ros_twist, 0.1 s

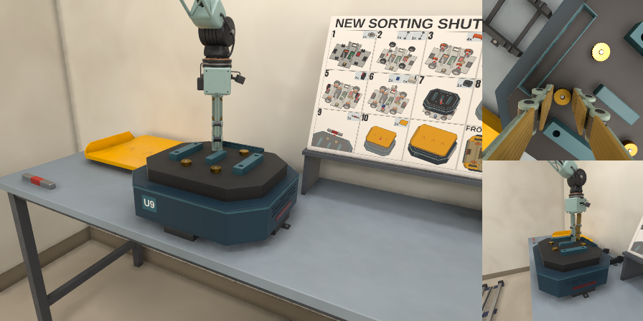R 949 47 190, 0 0 -100, -85 -52 0, 36. Base. Camera 52 -495 510, 84 42 -34, 46 -89 3

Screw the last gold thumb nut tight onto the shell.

twist: {linear: {x: -0.001, y: 0.001, z: 0.003}, angular: {x: 0.00, y: 0.00, z: 1.49}}
gripper: {position: 0.036}
cmd_vel: {linear: {x: 0.000, y: 0.000}, angular: {z: 0.00}}
